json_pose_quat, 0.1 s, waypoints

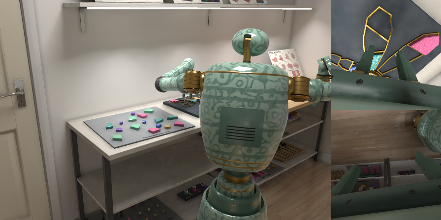R 399 -401 152, 0 0 -100, -87 49 0, 110. L 579 363 78, 1 1 -100, 31 95 1, 43. Base. Camera -1323 6 638, 91 24 -32, 26 -97 0
{"right": {"position": [0.399, -0.401, 0.152], "rotation": [0.002, -0.505, 0.863, 0.000], "gripper": 0.110}, "left": {"position": [0.579, 0.363, 0.078], "rotation": [0.002, 0.157, 0.988, 0.003], "gripper": 0.043}, "base": [0.000, 0.000, 0.000]}

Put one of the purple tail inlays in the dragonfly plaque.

{"right": {"rotation": [0.004, -0.509, 0.860, 0.005]}, "left": {"position": [0.564, 0.383, 0.078], "rotation": [0.001, 0.112, 0.994, -0.002]}, "base": [0.000, 0.000, -0.001]}
